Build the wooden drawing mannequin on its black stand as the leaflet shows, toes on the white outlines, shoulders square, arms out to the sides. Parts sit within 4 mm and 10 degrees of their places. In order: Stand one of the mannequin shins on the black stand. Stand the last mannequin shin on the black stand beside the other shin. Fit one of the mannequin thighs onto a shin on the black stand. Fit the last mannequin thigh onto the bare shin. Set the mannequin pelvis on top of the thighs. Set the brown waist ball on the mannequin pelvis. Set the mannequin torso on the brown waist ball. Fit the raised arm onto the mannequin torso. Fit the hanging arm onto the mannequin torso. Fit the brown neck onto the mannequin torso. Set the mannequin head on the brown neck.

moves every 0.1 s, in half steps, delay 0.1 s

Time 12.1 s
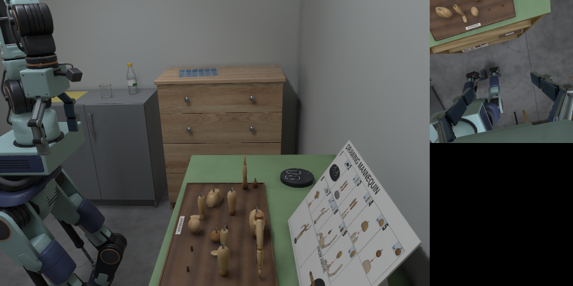C523 R403577446501600500493500400138e354473510

hold
B504502500
B513508500
B526515499
B539522498
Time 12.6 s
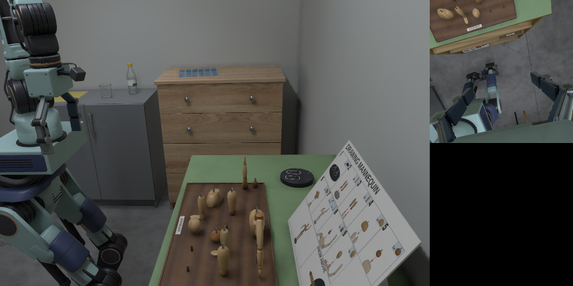C523 R406577447501600500493500400138e356473511

B547527498
B551530498
B550529498
B546526498
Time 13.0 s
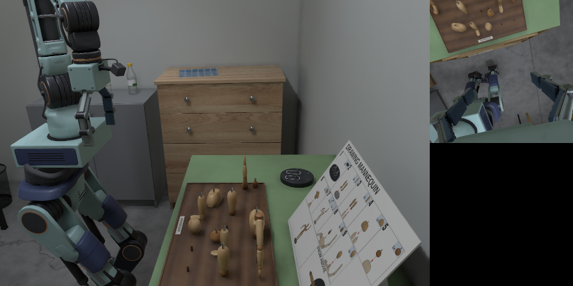C523 R428577458501600500493500400138e375473521

B539522499
B528516499
B515509500
hold
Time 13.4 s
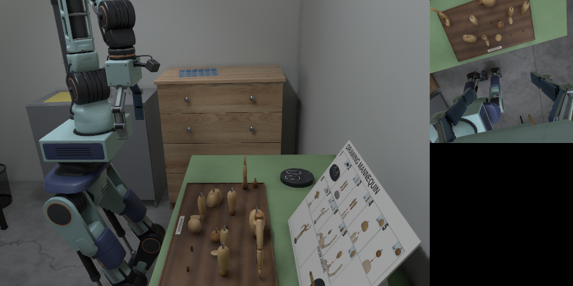C523 R444577465500600499492500400138e393473529

hold
hold
hold
hold
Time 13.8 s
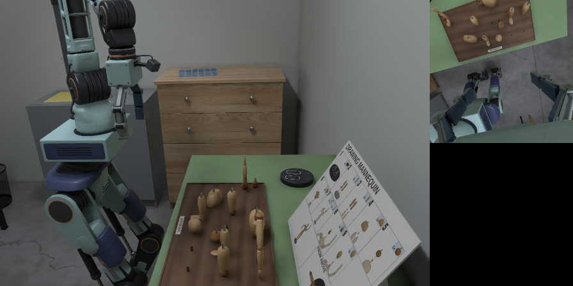C523 R443577465501600500493500400138e394473530

hold
R521514504501496497487
R544530508502492495463
R569548510501486491500
R583558513500482489460
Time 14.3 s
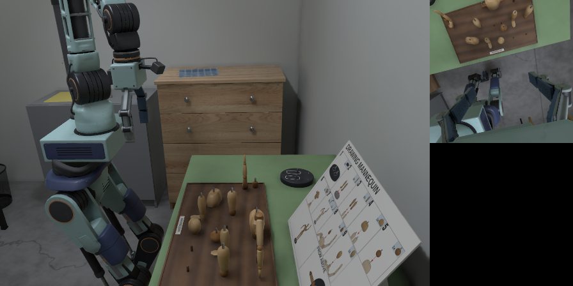C523 R448580466502600501495501400125e396473528

R587562516501482487465
R589566517501482487460
R580572515499482487469
R574580513499482487478
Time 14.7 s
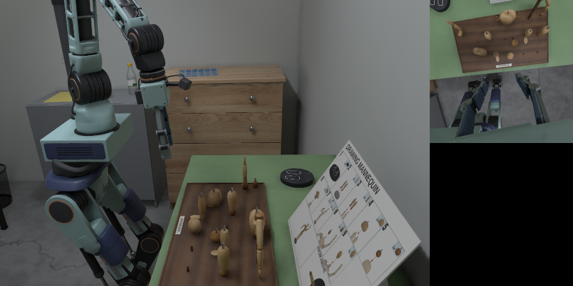C523 R466593469510599502508501400068e407474518

R560588510500488489500
R547594509499494492500
R531594507
R519584503
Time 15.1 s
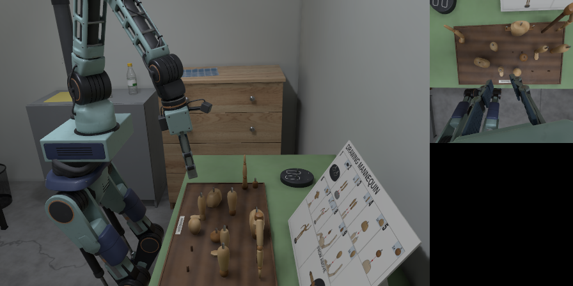C523 R479612472516599503518500402046e420480507

R509564501
R504542500
R500520500
hold
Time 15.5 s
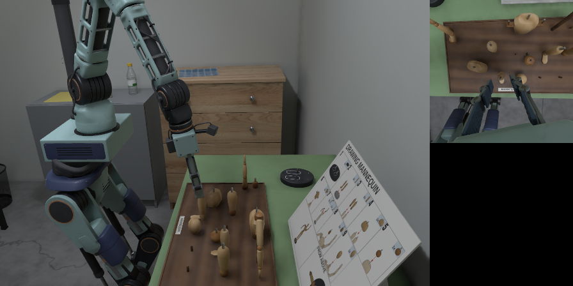C523 R482627472517599503518500402047e429486499

hold
hold
hold
hold
R504516500
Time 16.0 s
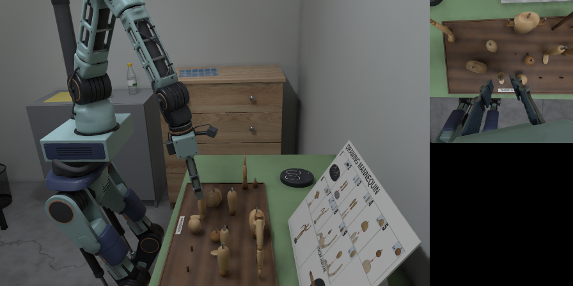C523 R482627472517598503518500402047e429486499

R508534503502498499500
R510546504
R510544502
R508534503
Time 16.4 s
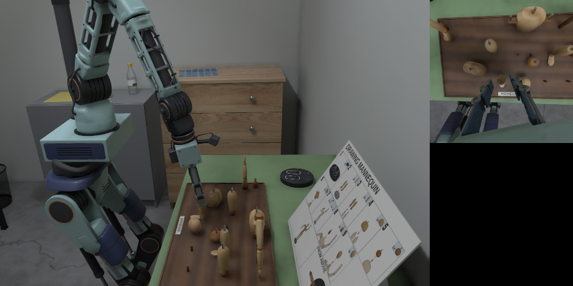C523 R484635473517598504519501402047e433489495

R505524502
R503512501
R500504500
hold
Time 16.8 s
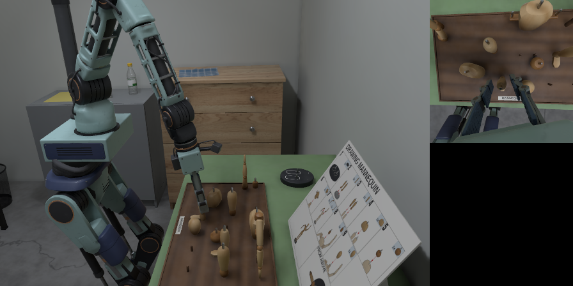C523 R485639473517598504519500402047e436493492

R500500500500500500460
R500500500500500500460
R500500500500500500460
R500500500500500500464
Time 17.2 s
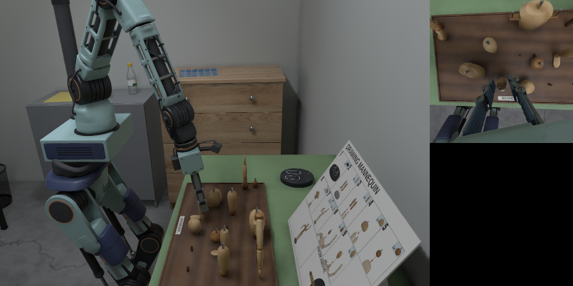C523 R485639473517598504519500402029e436493492

R500500500
hold
hold
hold
R500478500
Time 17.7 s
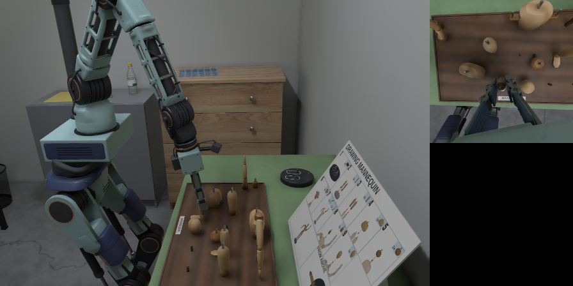C523 R485639473517598504519500402021e436493492

R500452500
R503428501
R510418504500502500500
R529414512501504502500
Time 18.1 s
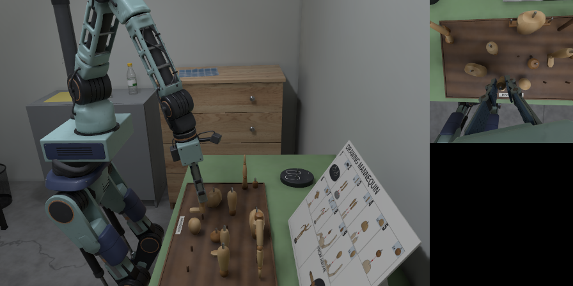C523 R485630473518598504519500402021e432488497

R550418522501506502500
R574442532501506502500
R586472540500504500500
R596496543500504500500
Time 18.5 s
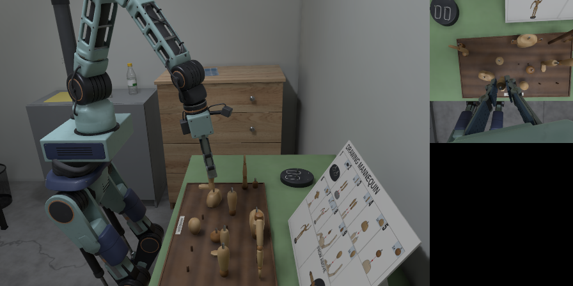C523 R495614478517598503515501401021e429483507

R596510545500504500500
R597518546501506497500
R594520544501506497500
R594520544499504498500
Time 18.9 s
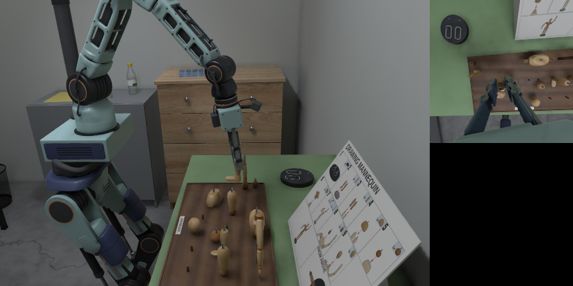C523 R515615488516599503511501401021e441488510

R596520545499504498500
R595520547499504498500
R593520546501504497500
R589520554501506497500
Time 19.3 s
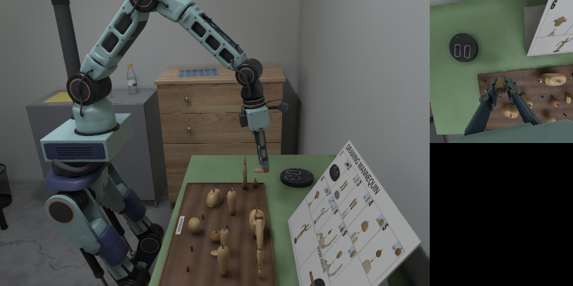C523 R536619498516599502508501400020e455498514

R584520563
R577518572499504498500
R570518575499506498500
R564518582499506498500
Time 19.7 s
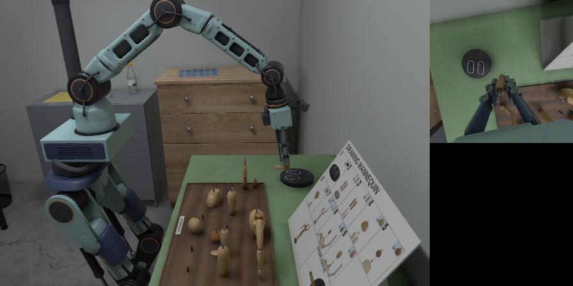C523 R554623511517599502505501400020e467510521

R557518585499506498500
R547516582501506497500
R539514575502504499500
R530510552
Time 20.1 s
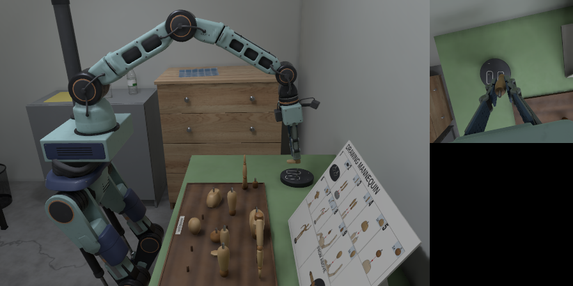C523 R566627530517599501500501400020e474520531

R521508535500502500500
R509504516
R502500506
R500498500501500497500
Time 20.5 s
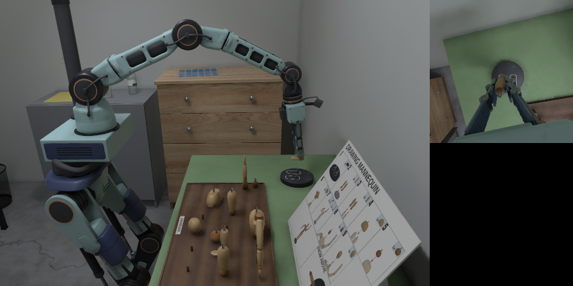C523 R570629538517599501498501400020e477526536

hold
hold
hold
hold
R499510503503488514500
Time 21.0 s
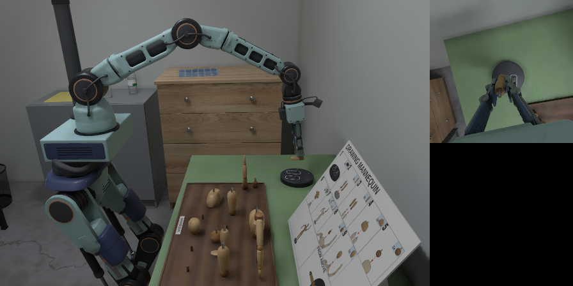C523 R570629538518598502498502400020e477526536

R495518504504476526500
R494526502505474528500
R494528502504484516500
R496528502
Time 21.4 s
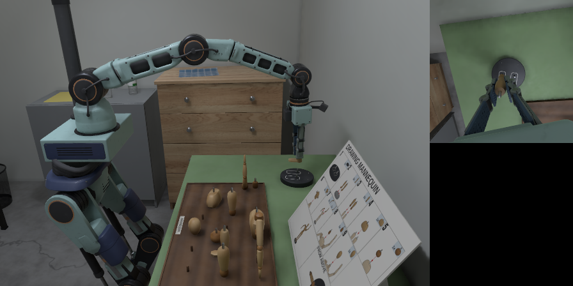C523 R569632539503600505512505401020e482540533

R500516500
hold
hold
hold
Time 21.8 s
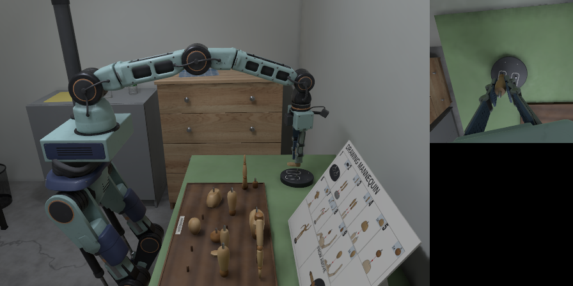C523 R569635539501600506514506401020e483545532

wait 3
R500510500500502500500
R500518500500504500500
R500522500
R500516500
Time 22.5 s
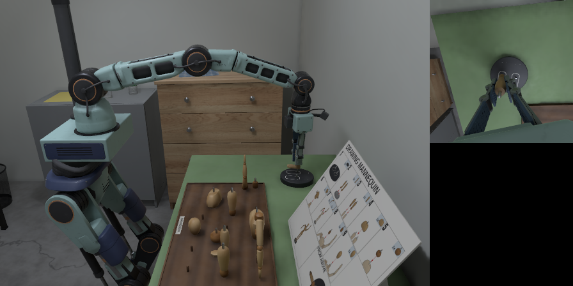C523 R569638539501600506512506401020e483546533

R500508500
hold
hold
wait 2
R500506500
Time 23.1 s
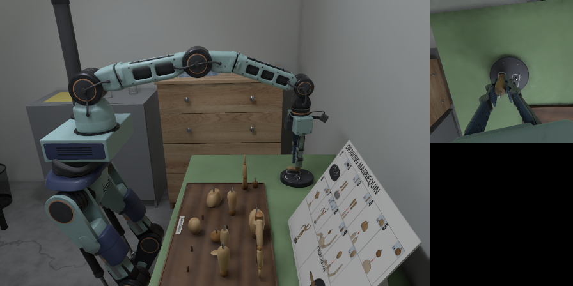C523 R569640539501600506512506401020e483547533

R500512500
R500514500
R500510500
R500506500
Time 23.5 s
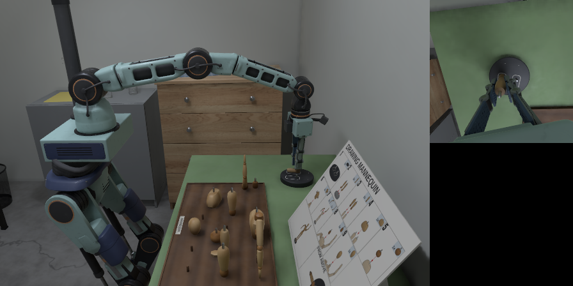C523 R569642539501600506512506401020e484548533

hold
hold
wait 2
R500500500500500500518
hold
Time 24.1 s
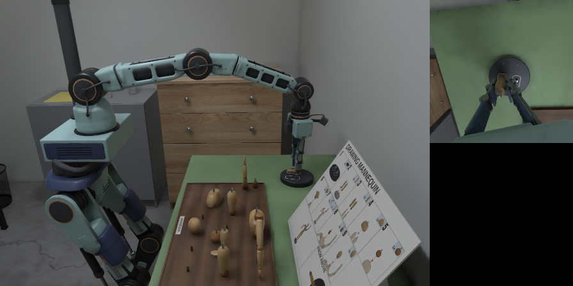C523 R569642539501600506512506401020e484549533

hold
hold
hold
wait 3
R499476498
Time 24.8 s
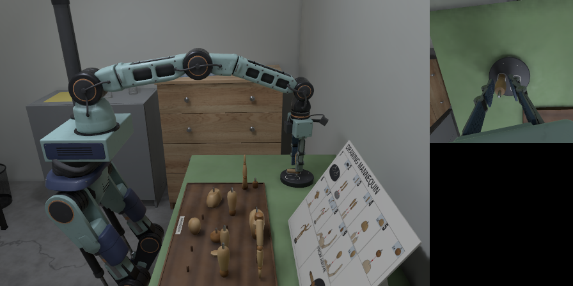C523 R569642539501600506512506401038e484549533

R498452496
R500436496
R500434494500504500500
R493422488501514502500
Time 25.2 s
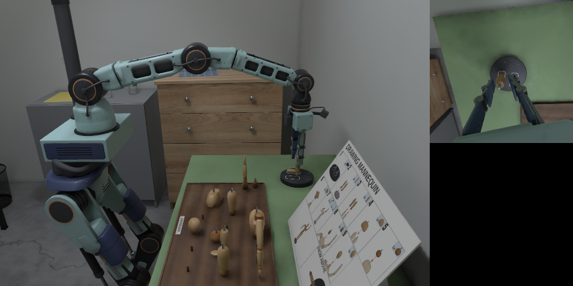C523 R569634538501600506512506401038e483543532

R483414479499522503500
R464426459499528503500
R445446440499532503503
R433474426499532503500
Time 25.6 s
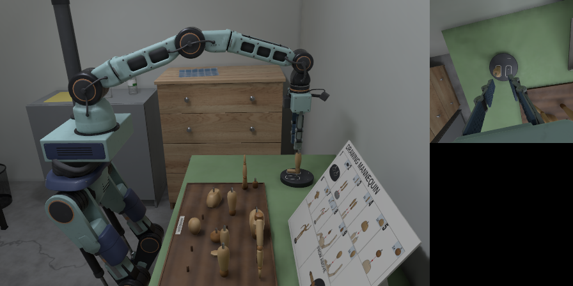C523 R565617533501600506497506400038e478529530

R427496422499530503500
R424508421499530503500
R423508419499532503500
R422510422499532503500
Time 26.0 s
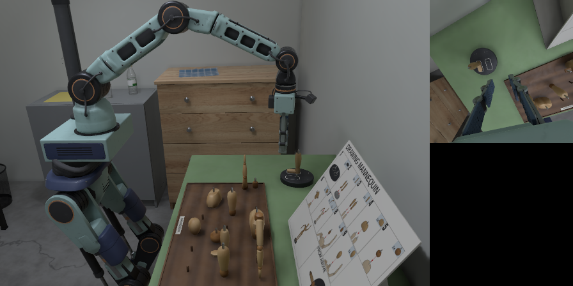C523 R550615517501600505474505404041e469511525

R424510421497532503500
R426510420497532503500
R426510420499532503503
R424510421499532503500
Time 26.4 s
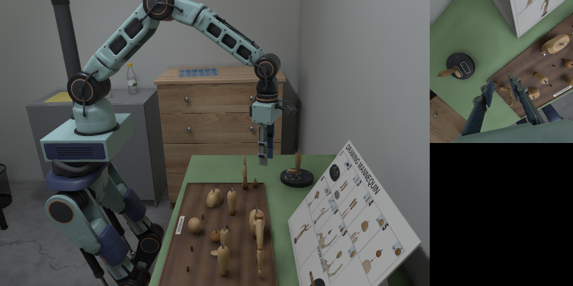C523 R534617499501600503451503413041e461502520

R426510420499530503500
R430510419499530503500
R434508413498532501500
R441510410498534501500
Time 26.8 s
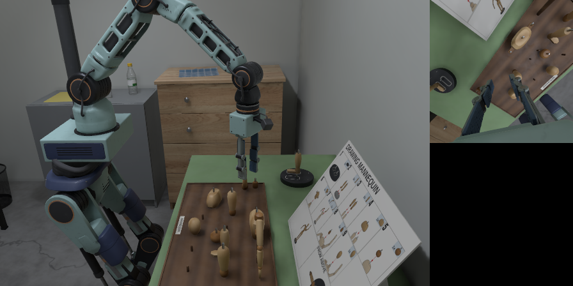C523 R518619481501600503432503427044e455498514

R448510405499536503500
R458510403499536503500
R464510396496540502500
R472510395496540502500
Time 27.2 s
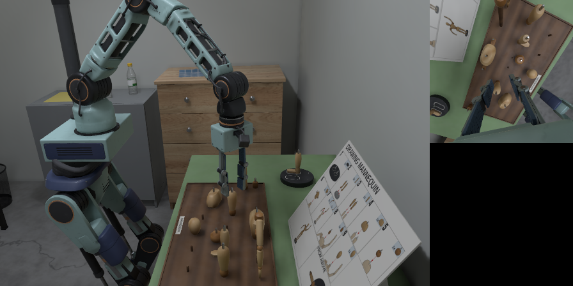C523 R507621461501600502415502447044e453499505

R476510395498538501500
R481514402498536501500
R484518420497530499500
R490526450497518499500
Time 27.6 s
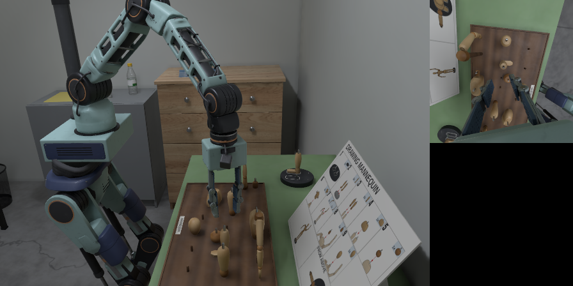C523 R502624438500600501404500474044e455506495

R495528478
R500520496
hold
hold
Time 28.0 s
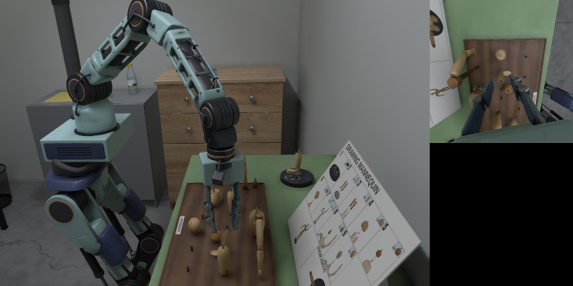C523 R501629431501600500402501482044e457511491

hold
hold
R501516502
R502532504500498500500
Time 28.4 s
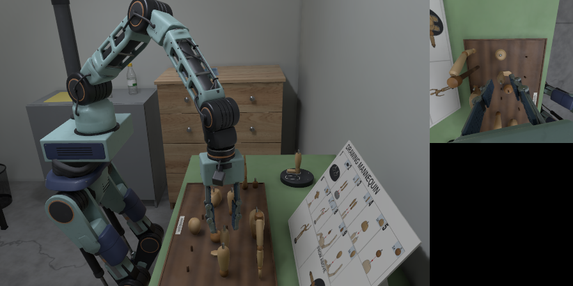C523 R501629431501600500402501481044e457511491

R502540504
R501536502500498500500
R500530500
R500522500
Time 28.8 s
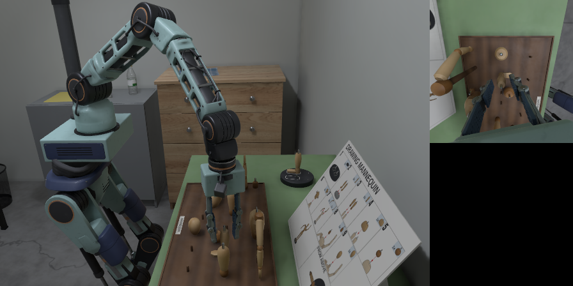C523 R501637432501600500402500480044e459514489

R500512500
hold
hold
R501500502500500500460
R501500502500500500460
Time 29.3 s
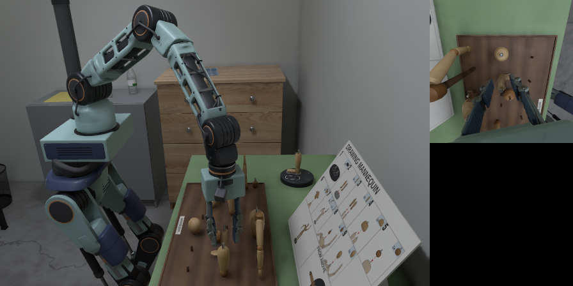C523 R501639432501600500402501480044e459516488

R500500500500500500460
R500500500500500500462
hold
R500500500
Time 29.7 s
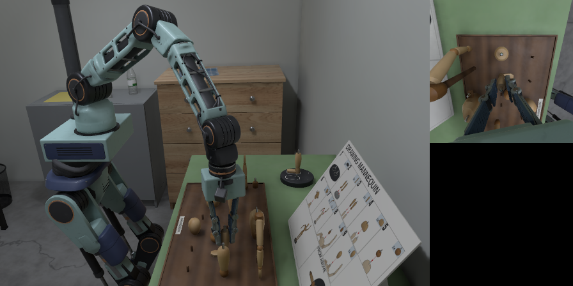C523 R501639432501600500402501480021e459516489

hold
hold
R500476500
R500450500
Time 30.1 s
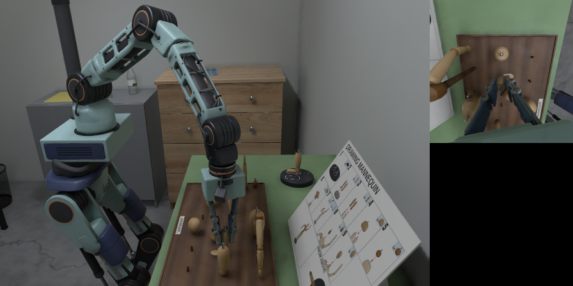C523 R501639432501600500402500480021e459516489

R505426507500502500500
R511418517500504500500e491462536
R528422542501506502500e498464546
R546442565501506502500e504472550
